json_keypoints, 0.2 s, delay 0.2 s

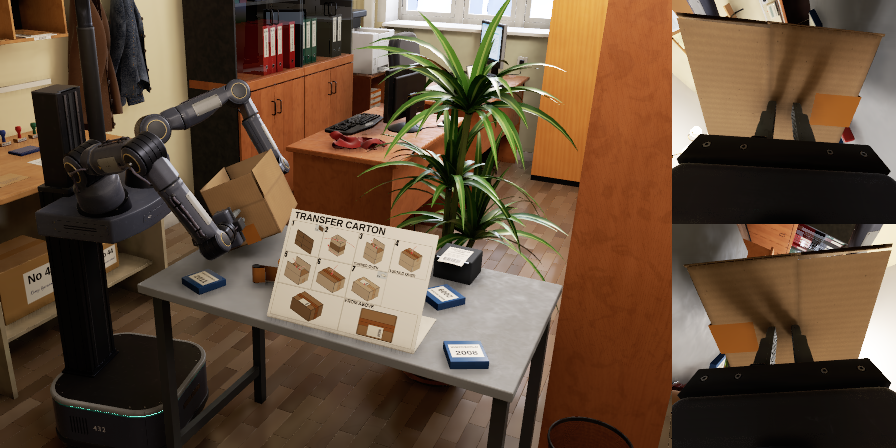R 489 -99 167, -7 100 0, -42 -2 91, 20. L 468 191 167, 8 -100 0, 41 3 -91, 20. Base. Camera 1214 -1929 932, -21 90 -37, 97 23 2
{"right": {"points": [497.0, -219.1, 167.2, 497.0, -98.9, 148.5, 480.5, -99.9, 184.7]}, "left": {"points": [458.5, 310.9, 167.1, 476.3, 191.9, 148.7, 459.5, 190.6, 185.5]}, "base": [0.0, 0.0, 0.000]}

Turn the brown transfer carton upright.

{"right": {"points": [491.8, -213.0, 137.9, 485.4, -93.3, 117.6, 485.2, -93.2, 157.4]}, "left": {"points": [463.7, 306.4, 137.2, 470.4, 186.4, 117.6, 469.9, 186.6, 158.1]}}
